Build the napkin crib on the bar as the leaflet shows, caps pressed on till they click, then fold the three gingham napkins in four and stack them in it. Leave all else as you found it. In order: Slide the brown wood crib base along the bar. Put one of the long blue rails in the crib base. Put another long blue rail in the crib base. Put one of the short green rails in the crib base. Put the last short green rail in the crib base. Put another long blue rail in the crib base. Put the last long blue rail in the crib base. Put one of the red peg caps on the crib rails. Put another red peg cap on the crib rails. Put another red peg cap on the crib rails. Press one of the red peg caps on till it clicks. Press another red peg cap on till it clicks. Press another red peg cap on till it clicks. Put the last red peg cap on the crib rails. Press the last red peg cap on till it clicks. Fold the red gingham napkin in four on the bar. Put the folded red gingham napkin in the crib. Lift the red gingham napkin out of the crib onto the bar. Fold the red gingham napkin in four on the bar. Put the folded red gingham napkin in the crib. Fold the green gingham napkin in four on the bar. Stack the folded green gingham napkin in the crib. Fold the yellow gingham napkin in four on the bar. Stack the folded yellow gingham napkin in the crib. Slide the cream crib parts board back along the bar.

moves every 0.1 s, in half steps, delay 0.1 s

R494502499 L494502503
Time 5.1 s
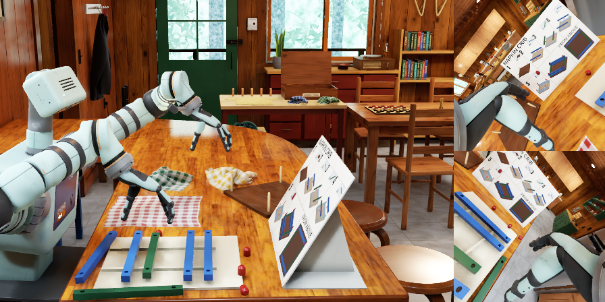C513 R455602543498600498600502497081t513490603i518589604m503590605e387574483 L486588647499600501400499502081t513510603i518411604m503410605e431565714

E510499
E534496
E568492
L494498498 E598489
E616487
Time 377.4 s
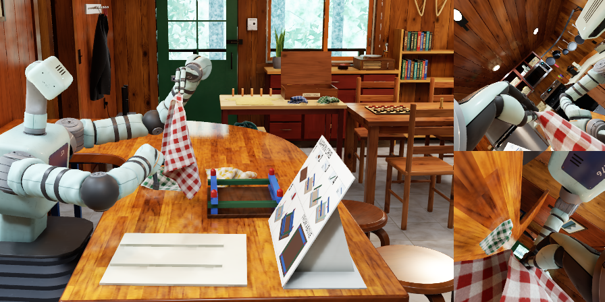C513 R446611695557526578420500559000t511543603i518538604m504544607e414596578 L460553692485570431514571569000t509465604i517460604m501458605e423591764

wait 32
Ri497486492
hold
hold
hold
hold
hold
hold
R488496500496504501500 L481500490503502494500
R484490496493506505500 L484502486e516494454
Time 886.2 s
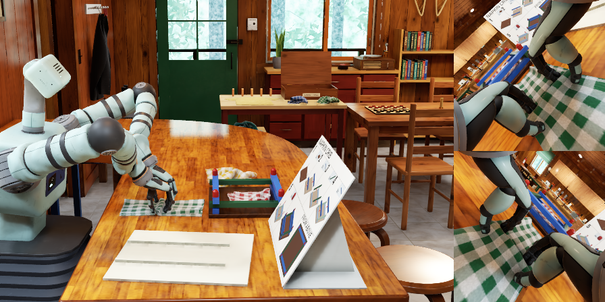C513 R447643674501600509597497526023t513514605i517550605m504549606e416566597 L447643695501600491402503519023t512486604i517452606m504449605e413567771

Rt500507500i500495500m500494500 Lt500493500i500506499m500505500
Rt500507500i500495500m500494500 L496510498t500493500i500507498m500505500
R496508499t500508500i500495500m500494500 Lt500493500m500505500
Rt500508500i500495500 L496508499t500492500m500505500
Rt500504499i500494498m500499499 Lt500497500m500505500
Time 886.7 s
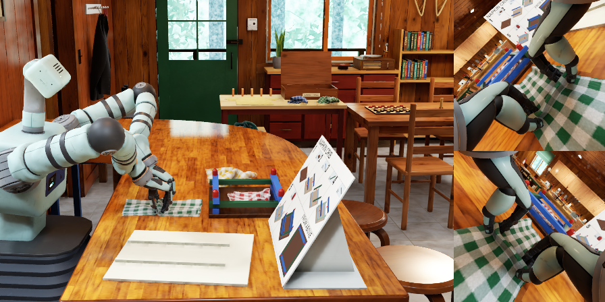C513 R447642674502600509597496526009t513521605i517544606m503540606e416566596 L447643695502600491402503519009t512480605i518460605m504457605e413567771

Rt500510498m501497499 Lt501492498m500501499
Rt501520494i499490496m501494497 Lt502481494i499509496m500504497
Rt503529489i498487493m501491495 Lt503472489i498515492m500507495
Rt503532486i498485491m501491494 L496508498t503472488i497517491m501508496
Lt503472488m501508496
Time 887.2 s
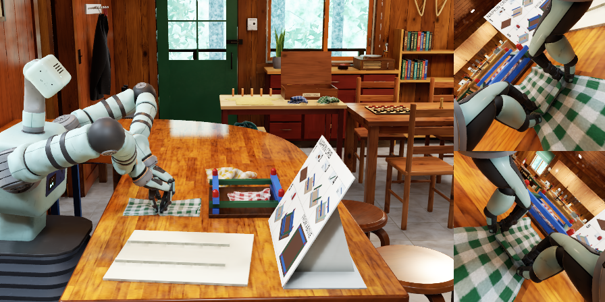C513 R447643673501600509597496526000t513525605i517538604m504537605e416566596 L447643695502600491402503519000t513474604i519461604m503461604e413567771

Li497518490
Rt503530487 Lt503471487m502508496
L494510499
R496508501
hold
hold
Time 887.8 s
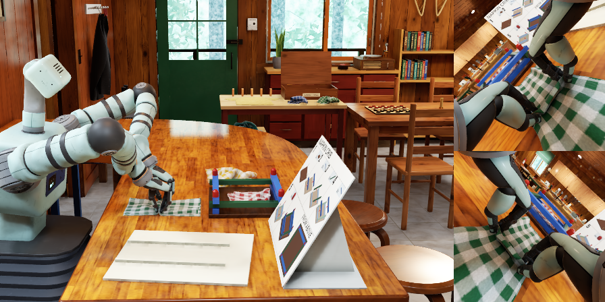C513 R447643673502600509597496526000t513526604i518540605m503537605e416566596 L447643695502600491402504519000t513473604i518461604m503462604e414567771

hold
hold
hold
hold
L496508499
hold
hold
L494510499
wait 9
R496502501 L494504499
R496496501 L494496499
R496486501 L496488498m501508495
R494478501 L494478497t503470487i497519489
R492476501 L490476497
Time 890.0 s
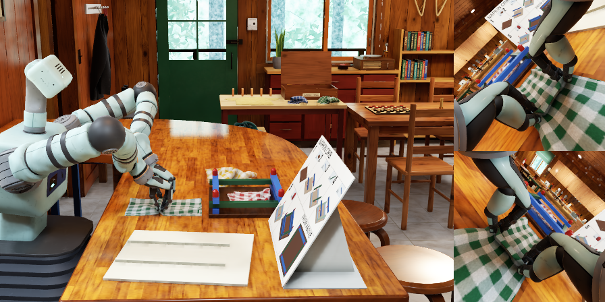C513 R447641673501600509597496526000t513526605i518540604m503537605e415565596 L447641695502600491402503519000t513473604i518461604m504462604e413566771

R492476501 L490476497m501509495
R492478501 L494476497
R494478503 L496478499
R496480503 L496482499
R496484501 L494484497
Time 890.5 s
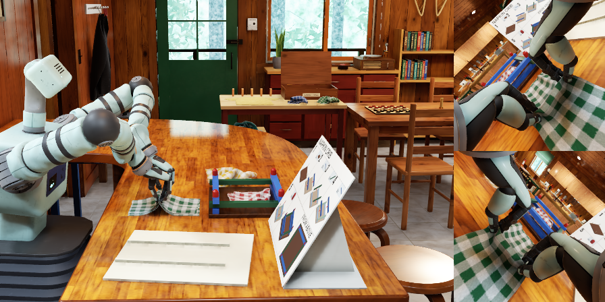C513 R447634674502600509597496526000t513526605i518540604m503537605e413560595 L447634695502600491402504519000t513473605i518461604m504462605e410562772

R494488499 L494488497
R494494499 L494494497t503470486
R494498501 L492498497
hold
L494502497
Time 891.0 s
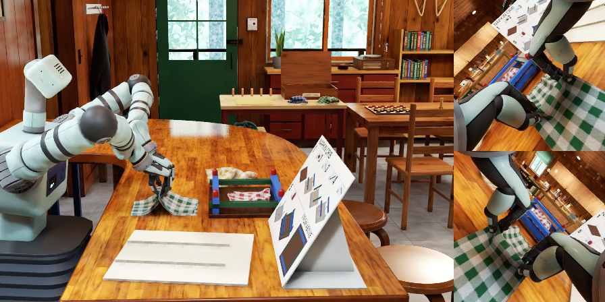C513 R447631673502600509597496526000t513526605i518540604m503537605e411558595 L447631695502600491402504519000t513473605i518461604m504462605e408560773

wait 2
R494494501 L494492497
R494482501 L494482499
R494472503 L494474499
R494466503 L494466499
R496464501 L496464499
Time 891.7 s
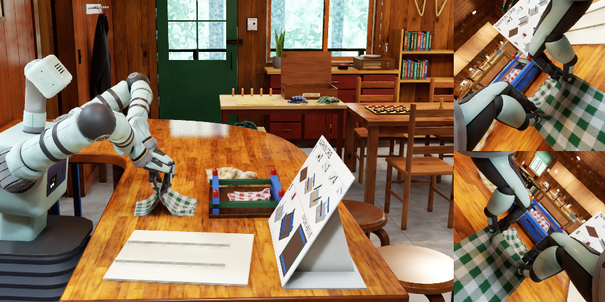C513 R447627674502600509597496526000t513526605i518540605m503537605e410556594 L447628695502600491402504519000t513473605i518461604m504462605e407558773

R496464501 L496464498
R500466502 L500464498
R504464502 L504464501500500498500
R507466505500500498500 L508466503
R511468505 L512468503500500498500
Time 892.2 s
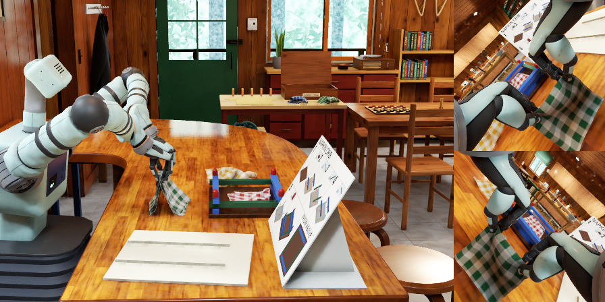C513 R448617674502600509597496526000t513526605i518540605m503537605e406551593 L448617695502600491402504519000t513473605i518461604m504462605e402554775

R513470506501500496500 L514470504500498498500
R517472506501498496500 L516472504501498496500
R519476506501498496500 L520476504
R523482507 L524480503501500496500
R528490505501500496500 L528488504
